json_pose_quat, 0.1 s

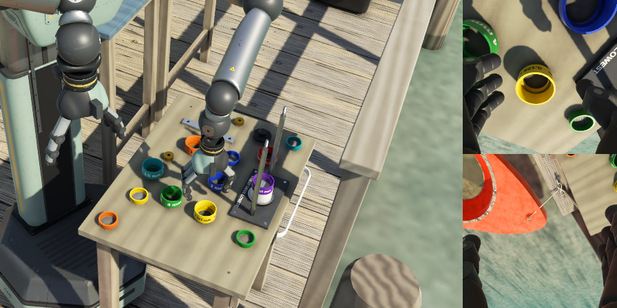R 497 -245 432, 0 0 -100, 0 100 0, 126, tips 0 -75 145, 23 74 147, 0 74 147, -23 74 147. L 512 106 74, 0 1 -100, 59 81 1, 79, tips 0 49 145, 23 -48 146, 0 -48 147, -23 -47 146. Base. Camera 1297 -751 1334, -46 55 -70, 69 72 11
{"right": {"position": [0.497, -0.245, 0.432], "rotation": [0.001, 0.000, -1.000, 0.000], "gripper": 0.126, "thumb": [0.000, -0.075, 0.145], "index": [0.023, 0.074, 0.147], "middle": [0.000, 0.074, 0.147], "ring": [-0.023, 0.074, 0.147]}, "left": {"position": [0.512, 0.106, 0.074], "rotation": [0.000, 0.308, 0.951, 0.005], "gripper": 0.079, "thumb": [0.000, 0.049, 0.145], "index": [0.023, -0.048, 0.146], "middle": [0.000, -0.048, 0.147], "ring": [-0.023, -0.047, 0.146]}, "base": [0.000, 0.000, 0.000]}

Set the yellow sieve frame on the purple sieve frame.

{"right": {"position": [0.497, -0.246, 0.432]}, "left": {"position": [0.534, 0.085, 0.066], "rotation": [0.002, 0.306, 0.952, 0.004], "gripper": 0.080, "ring": [-0.023, -0.048, 0.146]}}
